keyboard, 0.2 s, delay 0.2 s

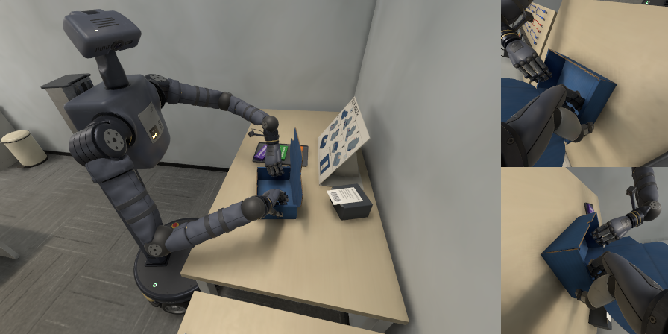R 74 666 573, 58 81 11, -4 -10 99, 21, tips 15 28 124, 20 64 124, 3 64 125, -13 63 122, -29 65 110. L 82 667 811, 36 93 13, 32 -25 91, 23, tips 15 -28 124, 21 -68 125, 6 -63 125, -12 -60 120, -27 -66 110. Base. Camera 721, -4 62 79, 100 6 0

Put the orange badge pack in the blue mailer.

R> a10 r24 s15 i5 e8 j2 z20 middle 0 1 0 ring 0 2 0 little 1 2 0 L> a1 r18 w35 k3 q12 j1 z42 index 0 3 0 middle 0 -5 0 ring 0 -3 0 little 0 -2 0
